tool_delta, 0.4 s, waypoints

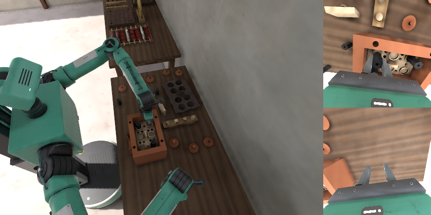R 69 862 123, 0 100 1, 22 1 -97, 40. L -80 891 516, 0 100 -1, 23 -1 -97, 26. Base. Camera 1788, 0 83 56, 100 0 0

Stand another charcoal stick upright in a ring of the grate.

R500500500 L500500524500500500488 B500500500
